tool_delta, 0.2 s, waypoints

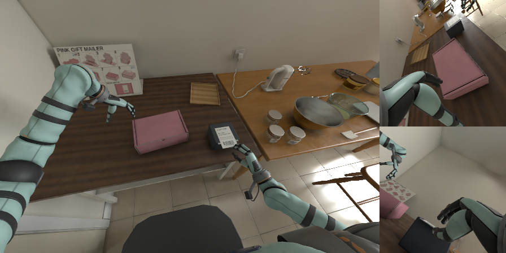R 208 492 248, -50 49 72, -10 -85 51, 18, tips 13 24 104, 18 55 105, 4 55 105. L -279 413 358, -21 97 -16, -77 -26 -59, 81, tips 13 11 103, 18 -89 104, 3 -89 105. Base. Head -11 43. Camera 580, 2 79 61, 100 -3 0

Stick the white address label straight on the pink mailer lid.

R494501515500500500497t500503499i500498499m499499500 L500500500500500500500t500499500i500500500m500500500 B500500500 E500500
